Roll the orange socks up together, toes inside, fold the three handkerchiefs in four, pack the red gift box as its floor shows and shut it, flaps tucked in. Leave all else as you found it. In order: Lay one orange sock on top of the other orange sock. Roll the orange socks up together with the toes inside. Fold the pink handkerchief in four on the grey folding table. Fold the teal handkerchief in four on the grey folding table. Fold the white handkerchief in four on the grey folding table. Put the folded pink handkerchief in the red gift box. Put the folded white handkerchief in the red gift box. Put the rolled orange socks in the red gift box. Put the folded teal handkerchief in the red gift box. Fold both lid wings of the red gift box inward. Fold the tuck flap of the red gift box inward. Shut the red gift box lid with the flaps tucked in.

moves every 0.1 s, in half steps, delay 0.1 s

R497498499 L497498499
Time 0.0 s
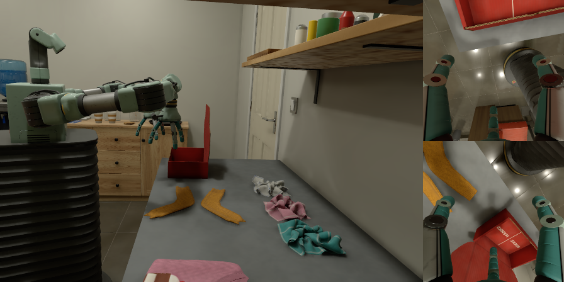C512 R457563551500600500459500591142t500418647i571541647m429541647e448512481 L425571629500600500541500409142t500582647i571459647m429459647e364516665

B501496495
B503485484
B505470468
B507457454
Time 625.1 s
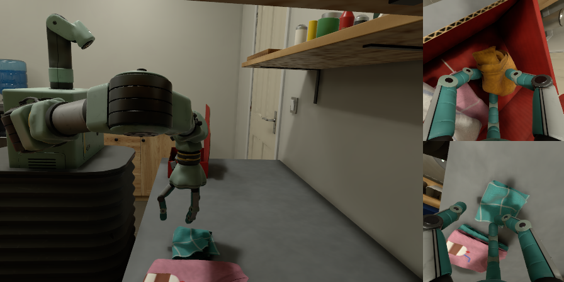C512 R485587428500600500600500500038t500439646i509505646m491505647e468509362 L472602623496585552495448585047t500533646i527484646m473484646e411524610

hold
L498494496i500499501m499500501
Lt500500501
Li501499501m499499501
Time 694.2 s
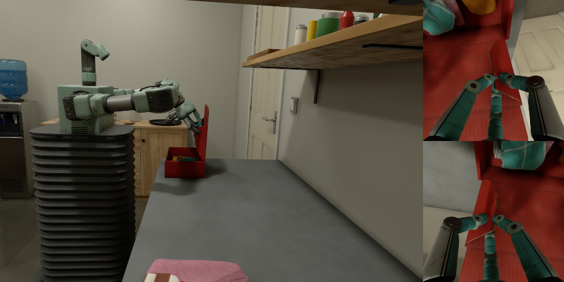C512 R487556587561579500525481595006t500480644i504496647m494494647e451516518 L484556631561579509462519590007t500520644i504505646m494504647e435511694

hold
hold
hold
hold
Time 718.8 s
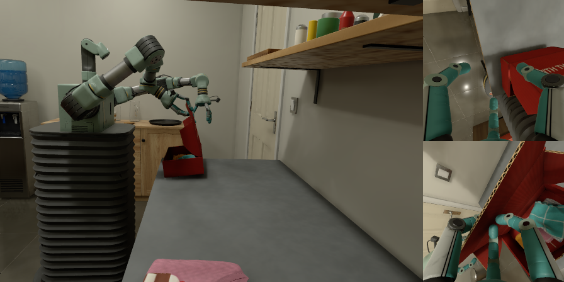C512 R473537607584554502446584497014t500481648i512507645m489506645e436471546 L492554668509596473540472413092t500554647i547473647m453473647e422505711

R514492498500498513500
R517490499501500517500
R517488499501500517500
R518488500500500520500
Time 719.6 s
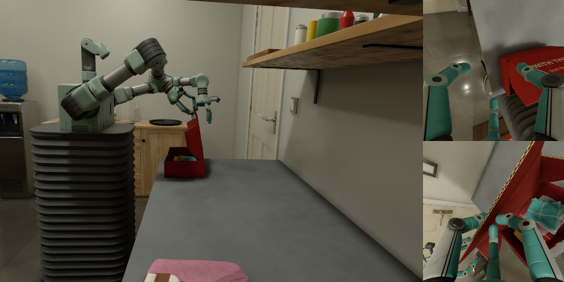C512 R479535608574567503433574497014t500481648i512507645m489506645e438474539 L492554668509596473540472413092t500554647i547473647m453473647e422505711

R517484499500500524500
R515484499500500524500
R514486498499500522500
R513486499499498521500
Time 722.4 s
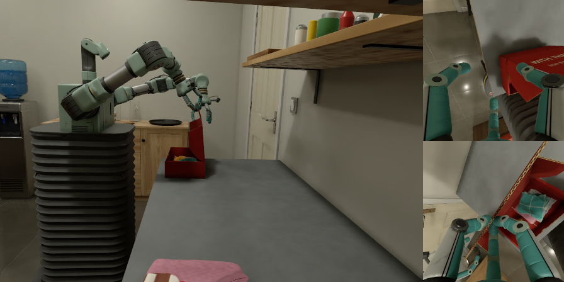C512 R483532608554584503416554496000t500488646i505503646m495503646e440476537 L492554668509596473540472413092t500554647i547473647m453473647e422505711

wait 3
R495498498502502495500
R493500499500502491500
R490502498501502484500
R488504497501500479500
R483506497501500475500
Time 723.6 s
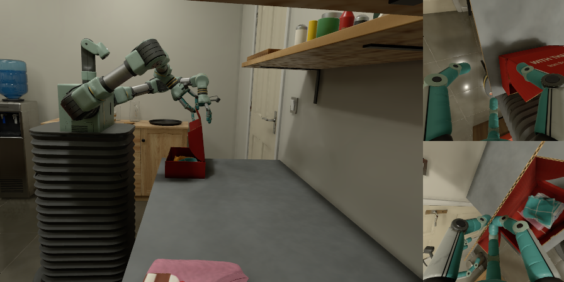C512 R480533608569572503428569498000t500487646i505503646m495503646e439475537 L492554668509596473540472413092t500554647i547473647m453473647e422505711

R481516498501500469500
R481518498502500472500m525486480
R483520497501500475500 L499498498
R485522496501500479500
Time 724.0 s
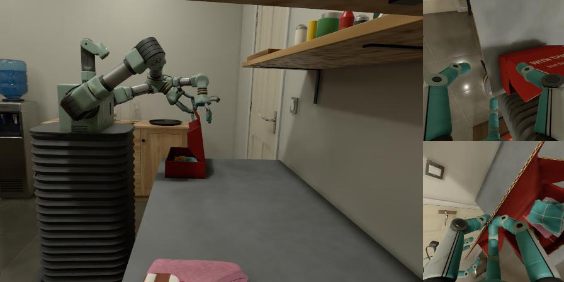C512 R478535608580561503439580498001t500486646i505502645m495502646e438473541 L492554668509596473540471413092t500554647i547473647m453473647e422505711

R486522498499500485500
R488524497499500489500
R490524498
R492524497
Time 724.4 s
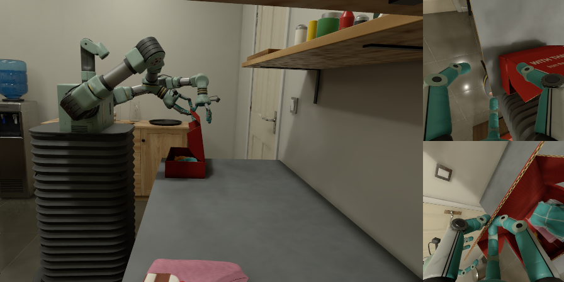C512 R476537608584553504447585499000t500487646i505501645m495501645e437472544 L492554668509596473540471413092t500554647i547473647m453473647e422505711

R492524497
R495520498
R495518498t500519489
R497514499498502501500i476488481
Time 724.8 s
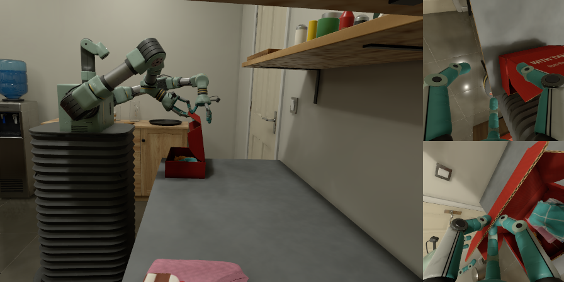C512 R474539608585552504448585498000t500488645i505501645m495501645e438473546 L492554668509596473540472413092t500554647i547473647m453473647e422505711

R499510498
hold
hold
R499506498t500518491i477489482m523488482
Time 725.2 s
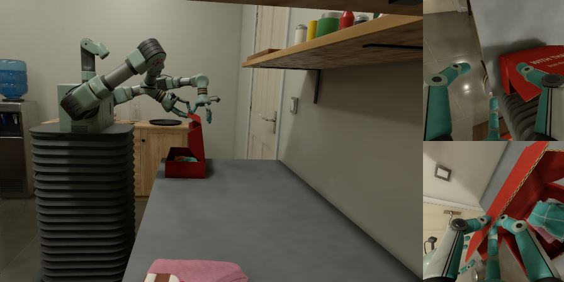C512 R474540608585552503448585499000t500488645i505501645m495501645e438473548 L492554668509596473540472413092t500554647i547473647m453473647e422505711

R498510496t500516492i479490484m521489484
R496514497499498503500t500515492i480490485m520490485
R496518495t500514493i481491487m519491487
R496522497i482491487e509510505
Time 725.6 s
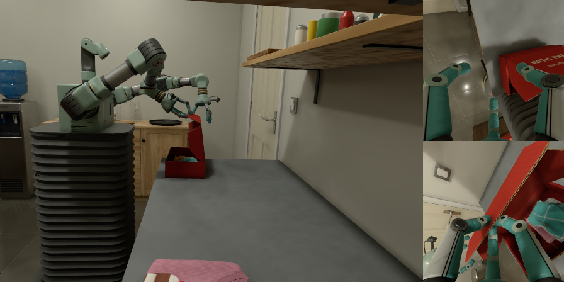C512 R474541608585552503448585498000t500488645i505501645m495501645e438473548 L492554668509596473540472413092t500554647i547473647m453473647e422505711

R498526496t500513493m518491487
R498526496t500513494i483491488
R500526496m518491488
R501520497t500512494i483491488m517491488
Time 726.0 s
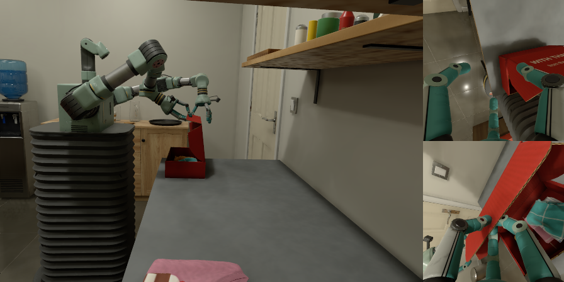C512 R473544608585552504448585498000t500488645i505502646m495502646e438474549 L492554668509596473540472413092t500554647i547473647m453473647e422505711

R503516496
R501512497
R501510497
Rt500508497i487493491m513493491
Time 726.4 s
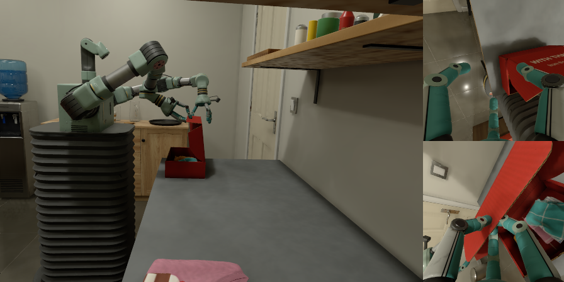C512 R473545608585552504448585498000t500488644i505503646m495503646e439475550 L492554668509596473540472413092t500554647i547473647m453473647e422505711

Rt500504499i493496495m508496495
Rt500503500i494497496m506496496
hold
Ri500500499m500500499
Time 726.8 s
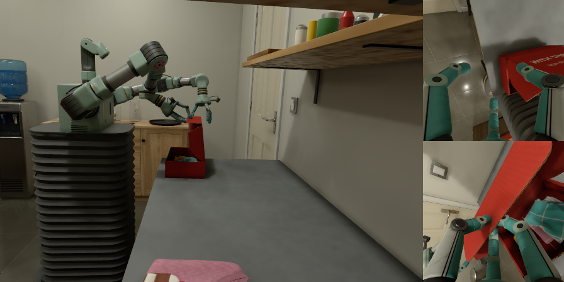C512 R473546608585552504448585498001t500488645i506504646m495503647e439475550 L492554668509596473540472413092t500554647i547473647m453473647e422505711

Rt500504499i504502500m496502500
Ri504502500m496502500
Ri504501500m495501500
Ri505501500m495500500
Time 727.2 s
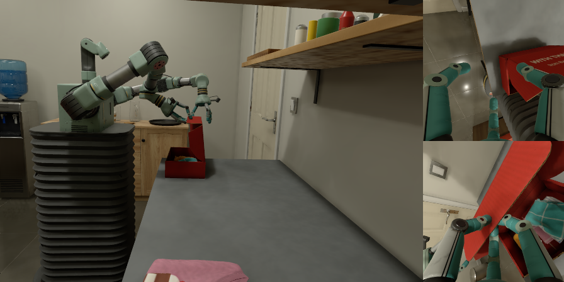C512 R473546608585552504448585498006t500488645i509506646m492506647e439475550 L492554668509596473540472413092t500554647i547473647m453473647e422505711

Ri505500500m495499500
Ri505500500m494499500
R500502496499500503500i505500500m495500500
Ri504501500m495501500
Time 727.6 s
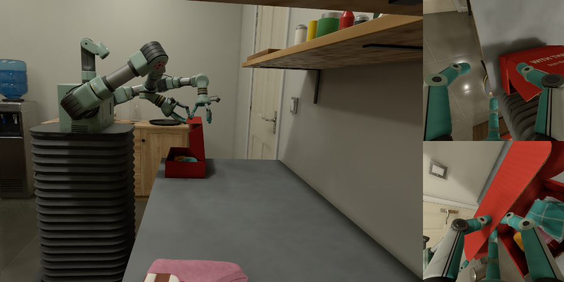C512 R473546608585552504448585498013t500488645i514507646m486507647e439475550 L492554668509596473540472413092t500554647i547473647m453473647e422505711

hold
Ri503504499m497504499
Ri503504499m498505499
Ri503504499m497504499
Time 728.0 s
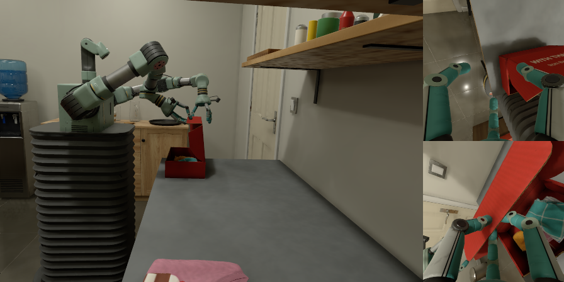C512 R473546608585553504447585497018t500489645i518509646m482509646e439475550 L492554668509596473540472413092t500554647i547473647m453473647e422505711

Ri505503500m495503500
Ri506503501m494503500
Ri504502501m496502501
Ri508505502m492504502
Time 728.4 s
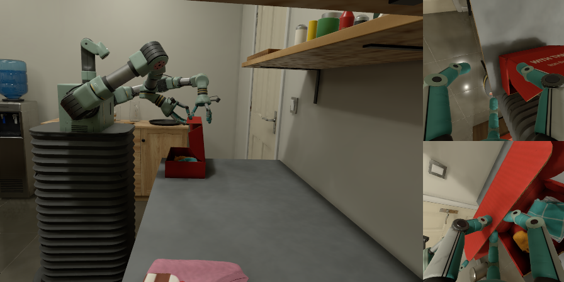C512 R473546608585553504447585497026t500489645i522513646m478513646e439475549 L492554668509596473540472413092t500554647i547473647m453473647e422505711

Ri509505502m491505502
Ri509505502m491505502
Ri509505501m491505501
Ri509505501m491505501
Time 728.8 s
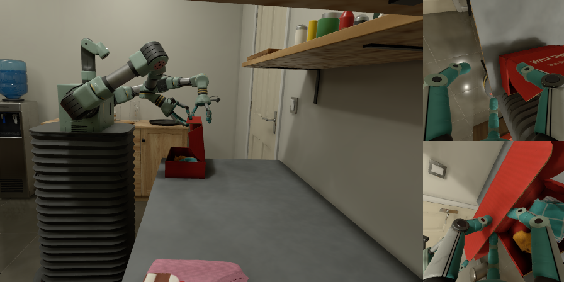C512 R473546608585553504447585497041t500489645i532519648m468519648e439475549 L492554668509596473540472413092t500554647i547473647m453473647e422505711

Ri509505501m491505501
Ri509505500m491505500
Ri509505500m491506500
Ri509506499m491506499
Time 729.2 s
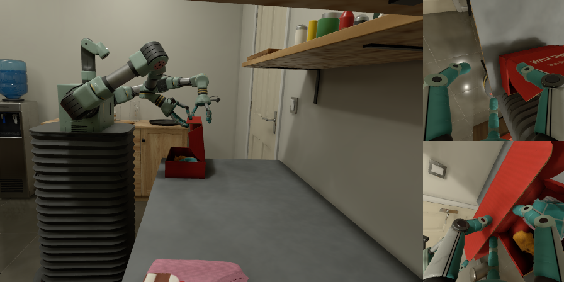C512 R473546608585553504447585497055t500489645i542524649m459524649e439475549 L492554668509596473540472413092t500554647i547473647m453473647e422505711

Ri509506499m491505499
Ri509505499m491505499
Ri509505498m491505498
Ri509505498m491505498
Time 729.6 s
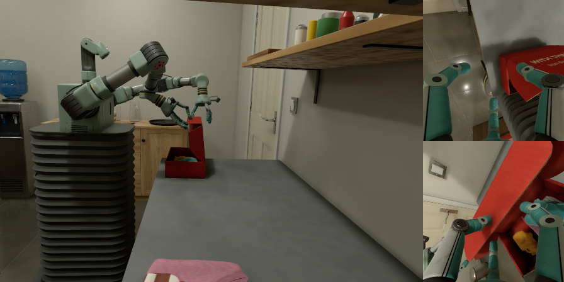C512 R473546608585553504447585497074t500489645i554531648m447531648e439475549 L492554668509596473540472413092t500554647i547473647m453473647e422505711

Ri507504499m493504499
hold
R501504497i503502500m497502500
R501506497
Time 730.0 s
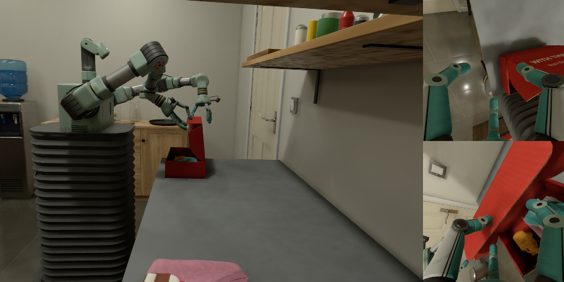C512 R473546608585553504447585497086t500489645i562536647m439536647e439475549 L492554668509596473540472413092t500554647i547473647m453473647e422505711

R501510497
R501514497499502503500
R501516497
R504518498
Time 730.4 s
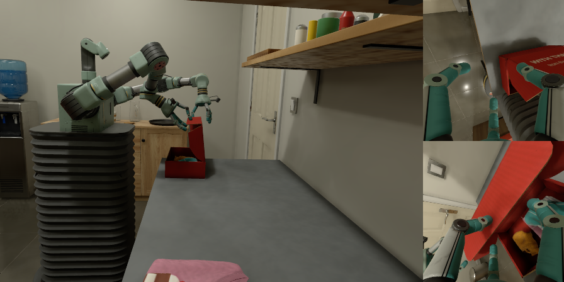C512 R474547608585553504447585498088t500489645i563537647m437536647e440476550 L492554668509596473540472413092t500554647i547473647m453473647e422505711

R504518498
R505518497500502500500
R505518497
R506518499
